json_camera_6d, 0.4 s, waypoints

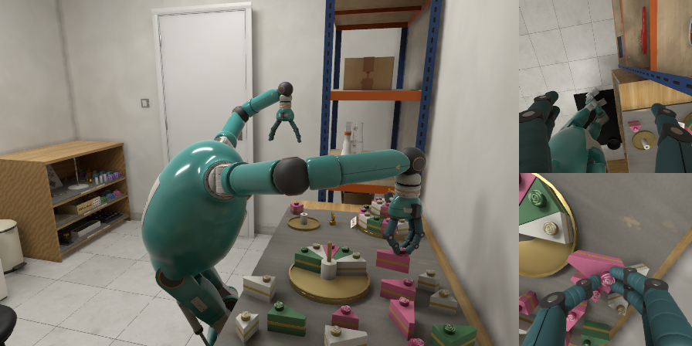R 377 198 892, 1 97 24, 96 -8 28, 11, tips 0 -14 145, 12 14 146, -12 14 146. L 125 -169 1649, 1 97 26, 89 11 -44, 126, tips 0 75 145, 12 -74 147, -12 -74 147. Base. Camera 541, -1 -97 -25
{"right": {"position": [0.377, 0.198, 0.892], "rotation": [-0.289, -0.229, 0.929, 0.957, -0.082, 0.277], "gripper": 0.011, "thumb": [0.000, -0.014, 0.145], "index": [0.012, 0.014, 0.146], "middle": [-0.012, 0.014, 0.146]}, "left": {"position": [0.125, -0.169, 1.649], "rotation": [0.452, -0.234, 0.861, 0.892, 0.111, -0.438], "gripper": 0.126, "thumb": [0.000, 0.075, 0.145], "index": [0.012, -0.074, 0.147], "middle": [-0.012, -0.074, 0.147]}, "base": [0.000, 0.000, 0.000]}

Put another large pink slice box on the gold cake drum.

{"right": {"position": [0.317, 0.198, 0.871], "rotation": [-0.281, -0.237, 0.930, 0.960, -0.076, 0.271], "gripper": 0.000, "thumb": [0.000, -0.007, 0.142], "index": [0.012, 0.008, 0.144], "middle": [-0.012, 0.009, 0.144]}, "left": {"position": [0.125, -0.169, 1.649], "rotation": [0.452, -0.234, 0.861, 0.892, 0.111, -0.438], "gripper": 0.126, "thumb": [0.000, 0.075, 0.145], "index": [0.012, -0.074, 0.147], "middle": [-0.012, -0.074, 0.147]}, "base": [0.000, 0.000, 0.000]}
